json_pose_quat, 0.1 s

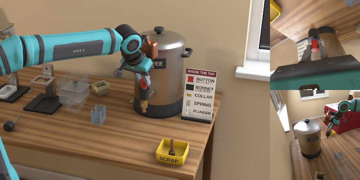R 434 -415 1014, 39 -23 -89, 50 86 0, 26. Base. Camera -1035 -530 1731, 89 9 -46, 9 -100 -2
{"arm": {"position": [0.434, -0.415, 1.014], "rotation": [0.225, 0.254, 0.939, -0.061], "gripper": 0.026}, "base": [0.000, 0.000, 0.000]}

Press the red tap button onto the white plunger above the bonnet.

{"arm": {"position": [0.434, -0.415, 1.004], "rotation": [0.225, 0.255, 0.939, -0.061], "gripper": 0.000}}
